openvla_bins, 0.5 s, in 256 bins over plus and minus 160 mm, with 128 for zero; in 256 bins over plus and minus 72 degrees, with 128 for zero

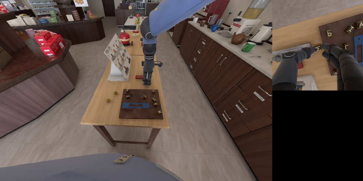R 97 -79 693, 9 67 73, -35 71 -61, 21, tips 0 -20 176, 15 21 177, -15 26 178. Camera 1368, 0 -68 -74

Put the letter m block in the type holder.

124 76 176 120 75 65 12 128 128 128 128 128 128 128 128 128
